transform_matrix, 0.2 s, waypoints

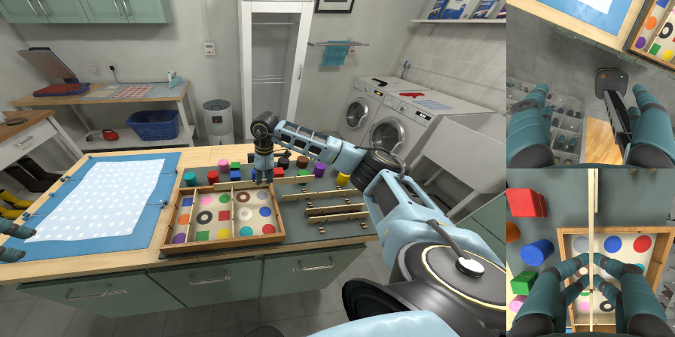R 510 -268 135, 0 -1 -100, -94 35 0, 0, tips 19 -6 130, 19 8 131, -19 8 131, -19 -7 131. L 383 286 339, 0 0 -100, 0 -100 0, 112, tips 19 66 131, 19 -66 131, -19 -66 131, -19 66 131. Base. Head -26 41. Camera 129 -38 583, 67 -34 -66, -45 -90 0
right matrix: -0.346 -0.938 -0.004 0.510 -0.938 0.346 -0.010 -0.268 0.011 0.000 -1.000 0.135; gripper: 0.000; thumb: 0.019 -0.006 0.130; index: 0.019 0.008 0.131; middle: -0.019 0.008 0.131; ring: -0.019 -0.007 0.131
left matrix: 1.000 0.002 -0.002 0.383 0.002 -1.000 0.001 0.286 -0.002 -0.001 -1.000 0.339; gripper: 0.112; thumb: 0.019 0.066 0.131; index: 0.019 -0.066 0.131; middle: -0.019 -0.066 0.131; ring: -0.019 0.066 0.131
base: 0.000 0.000 0.000
head: -0.462 0.719

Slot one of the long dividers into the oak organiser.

right matrix: -0.340 -0.940 -0.001 0.537 -0.940 0.340 -0.004 -0.147 0.004 -0.001 -1.000 0.125; gripper: 0.001; thumb: 0.019 0.018 0.113; index: 0.019 -0.029 0.102; middle: -0.019 -0.031 0.100; ring: -0.019 0.030 0.101
left matrix: 1.000 0.002 -0.001 0.383 0.002 -1.000 -0.001 0.286 -0.001 0.001 -1.000 0.339
head: -0.458 0.721
